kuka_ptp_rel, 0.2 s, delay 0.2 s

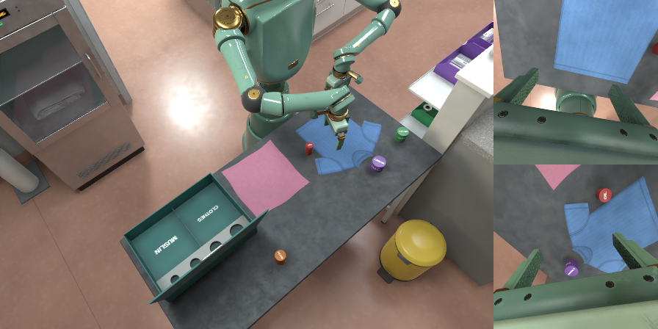R joints 76 25 -79 80 111 -112 24, 514 -133 245, 1 -1 -100, -92 40 -1, 110. L joints 73 29 -98 114 97 -99 119, 339 82 172, 0 0 -100, 0 -100 0, 110. Torso joints 470. Base. Camera 981 -820 1398, -43 26 -86, 62 78 -8

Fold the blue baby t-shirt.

R: PTP_REL {A1 1.11, A2 0.31, A3 -0.79, A4 0.99, A5 0.47, A6 0.34, A7 0.69}
L: PTP_REL {A1 1.94, A2 -0.04, A3 -1.32, A4 0.84, A5 0.21, A6 1.05, A7 0.60}
SET_torso({t1 -18.8})
